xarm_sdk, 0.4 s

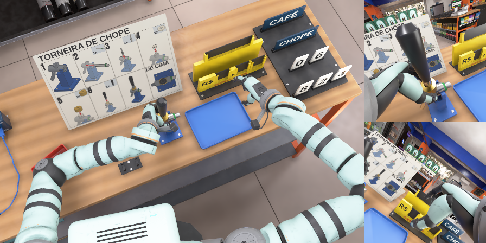R 527 -287 1079, 26 32 -91, 87 32 36, 40, tips 12 3 104, 13 76 105, 5 36 62. L 489 -50 995, 19 -44 -88, -91 -41 1, 41, tips 13 -12 105, 18 -66 105, 3 -66 105. Base. Camera 18 -85 2197, 35 -2 -94, -5 -100 0
right.set_servo_cartesian([526.5, -286.6, 1078.6, 158.2, -11.5, 114.6])
right.set_gripper_position(425)
right.move_thumb(12.4, 2.9, 104.2)
right.move_index(12.7, 75.6, 105.5)
right.move_middle(4.7, 36.1, 62.4)
left.set_servo_cartesian([488.6, -49.7, 994.8, 179.0, -28.7, -65.1])
left.set_gripper_position(432)
left.move_thumb(12.9, -12.3, 104.9)
left.move_index(17.5, -65.5, 105.1)
left.move_middle(3.4, -66.2, 105.2)
base.move(0.0, 0.0, 0.0)

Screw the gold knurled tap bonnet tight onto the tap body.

right.set_servo_cartesian([526.3, -287.8, 1078.6, 158.2, -11.4, 114.6])
right.move_thumb(12.5, 3.0, 104.2)
right.move_index(12.7, 75.9, 105.5)
right.move_middle(5.2, 36.2, 62.0)
left.set_servo_cartesian([488.0, -51.2, 995.3, 180.1, -28.2, -30.9])
left.set_gripper_position(240)
left.move_thumb(12.9, -24.4, 104.9)
left.move_index(17.7, -54.9, 105.1)
left.move_middle(3.4, -55.2, 105.2)
base.move(0.1, 0.0, 0.0)
